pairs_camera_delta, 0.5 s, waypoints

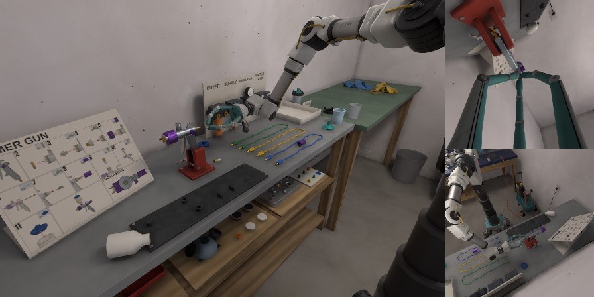R -50 -88 930, -71 40 -58, 32 -55 -77, 6, tips 0 -8 199, 8 5 199, -10 5 199. Base. Camera 530, -2 -89 -46

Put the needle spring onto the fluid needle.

position x=-11 y=-4 z=+3 rotation rx=-3.2 ry=+0.1 rz=+1.8 grip=-6 thumb thumb_x=+0 thumb_y=+4 thumb_z=-1 index index_x=-6 index_y=-3 index_z=-2 middle middle_x=+8 middle_y=-4 middle_z=-3 | base forward=+0 left=+0 turn_left=+0.0
